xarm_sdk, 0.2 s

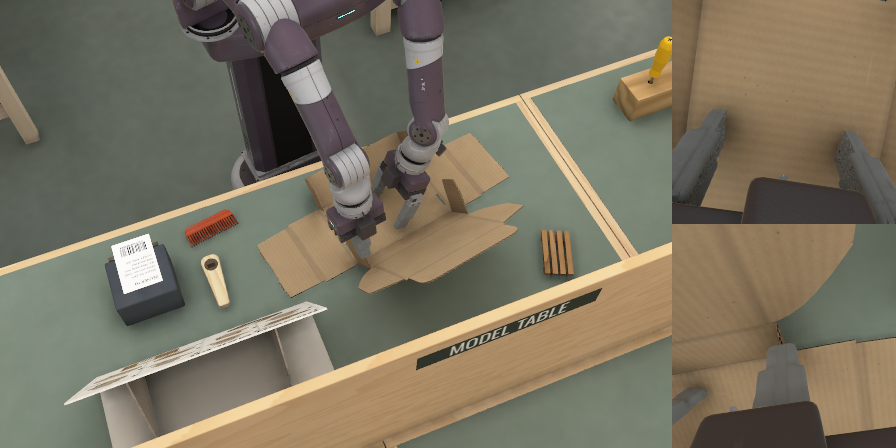R 590 -130 96, 19 2 -98, 5 -100 -1, 0. L 486 -12 19, 2 -37 -93, -100 -6 0, 84. Base. Camera 1253 -465 1380, -49 21 -85, 46 89 -4
right.set_servo_cartesian([589.9, -129.7, 96.4, -179.4, -10.9, 2.6])
right.set_gripper_position(0)
left.set_servo_cartesian([485.9, -12.0, 18.9, -180.0, -21.8, -86.8])
left.set_gripper_position(763)
base.move(0.0, 0.0, 0.0)

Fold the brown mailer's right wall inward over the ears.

right.set_servo_cartesian([558.4, -132.2, 90.5, -179.4, -9.7, 2.7])
left.set_servo_cartesian([484.5, -12.9, 7.5, -179.9, -21.7, -87.0])
left.set_gripper_position(767)
base.move(-0.1, -0.1, 0.0)
